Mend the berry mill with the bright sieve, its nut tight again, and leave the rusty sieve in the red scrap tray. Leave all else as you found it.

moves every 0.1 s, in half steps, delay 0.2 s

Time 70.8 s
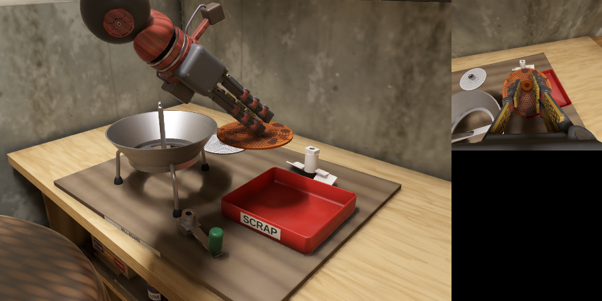C524 R511556408564565542555500416026e449420332

R532596481500508500500
R522588486500506500500
R511568491
R503546495
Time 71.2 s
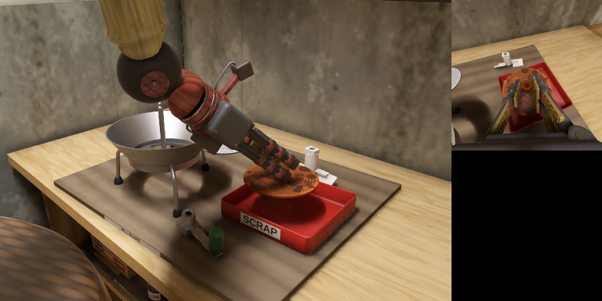C524 R521575404567565536548500412026e458434343

R499528497
R498522496
hold
hold
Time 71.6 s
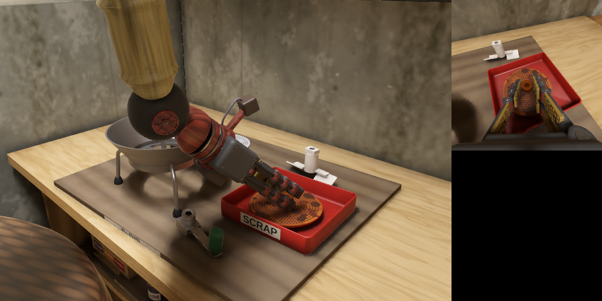C524 R523587403567565535546500411026e462443349

hold
R499498497
hold
hold
hold
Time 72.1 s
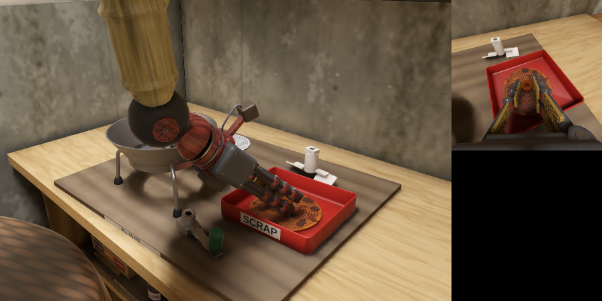C524 R523588403567565535547500411026e462444350

R499498497
hold
R499500497
hold
hold
R499500497502500501518
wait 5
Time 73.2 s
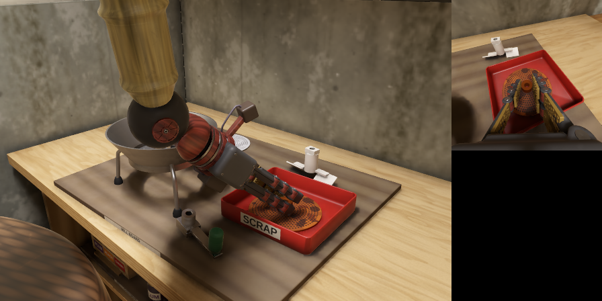C524 R523588403567565535547500412026e462444350

R499498497
hold
hold
hold
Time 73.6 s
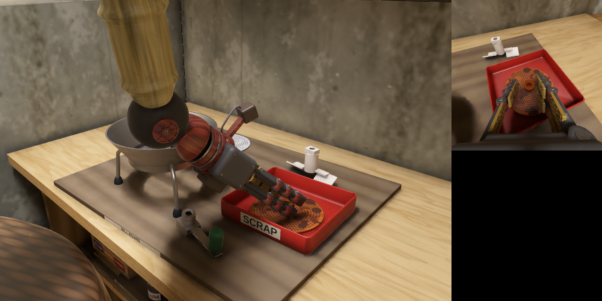C524 R523589403567565536547500412044e462445350

R489482491
R478464486
R468446483
R463438490
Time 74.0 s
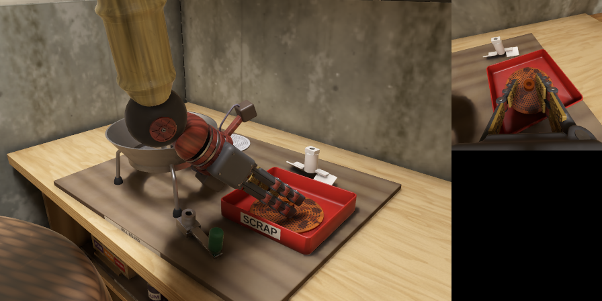C524 R521587402567565536547500412044e462444349

R463430516500498500500
R466426547
R469428575
R471436587498502499500
